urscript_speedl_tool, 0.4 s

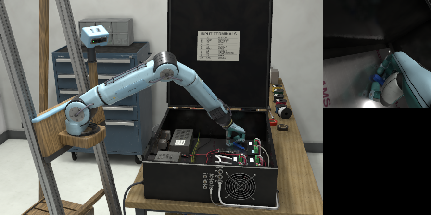R 338 896 1903, 2 99 -10, 88 3 48, 10, tips 17 29 106, 18 64 107, 6 43 74, -10 40 65, -21 39 59. Camera 1633, -1 34 94, 100 3 0

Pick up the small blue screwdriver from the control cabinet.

speedl(in_tool([0.002, 0.002, 0.001, -0.01, -0.06, 0.00]), a=5)
rq_move(246)
set_thumb([0.000, 0.004, 0.000])
set_index([0.001, -0.014, -0.001])
set_middle([0.000, 0.000, 0.000])
set_ring([0.000, 0.000, 0.000])
set_little([0.000, 0.000, 0.000])
